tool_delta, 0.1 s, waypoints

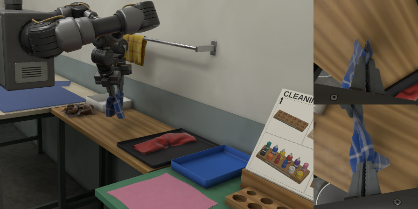R -184 425 1636, 17 89 42, 97 -7 -23, 3. L -156 423 1738, 7 100 -3, 97 -8 -24, 4. Base. Camera 598, 1 27 96, 100 -5 0

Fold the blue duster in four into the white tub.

R500503496505499487502 L501489496499499487498 B501500500
